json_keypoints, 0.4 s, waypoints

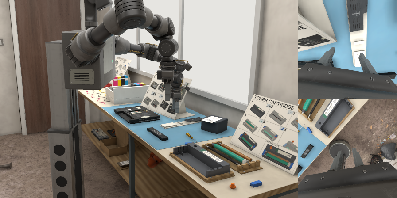R 450 -290 1142, 0 0 -100, 0 -100 0, 30. L 476 416 892, 0 -1 -100, 23 -97 1, 76. Base. Camera 500 -1608 1457, -10 97 -24, 100 10 0
{"right": {"points": [450.0, -290.5, 1262.2, 450.1, -265.3, 1142.2, 450.1, -315.7, 1142.2]}, "left": {"points": [475.6, 416.7, 1012.2, 486.8, 369.4, 892.5, 465.0, 462.7, 891.9]}, "base": [0.0, 0.0, 0.000]}

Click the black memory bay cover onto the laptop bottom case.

{"right": {"points": [449.7, -290.5, 1262.3, 449.8, -265.2, 1142.3, 449.7, -315.6, 1142.3]}, "left": {"points": [554.8, 400.2, 1006.6, 580.4, 358.8, 886.9, 530.1, 440.3, 886.3]}}
